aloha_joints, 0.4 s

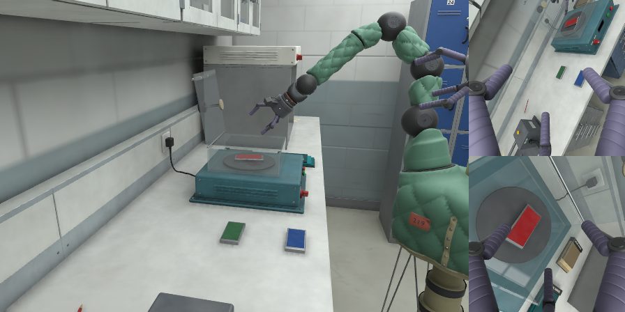R joints 43 -16 34 102 85 -13 -3, 407 -619 276, 47 -54 -69, 45 -53 72, 102. L joints 0 -6 16 103 55 64 57, 467 49 497, 21 -91 -36, -95 -9 -31, 102. Torso joints 324. Camera 1222 467 585, -51 -80 -31, -84 54 1
[-0.002, -0.102, 0.273, 1.792, 0.957, 1.117, 0.989, 1.00, 0.759, -0.287, 0.587, 1.786, 1.482, -0.221, -0.046, 1.00, 0.324]

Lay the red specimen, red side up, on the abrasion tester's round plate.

[-0.002, -0.101, 0.273, 1.790, 0.957, 1.116, 0.990, 1.00, 0.724, -0.477, 0.492, 2.062, 1.562, -0.251, -0.109, 1.00, 0.324]
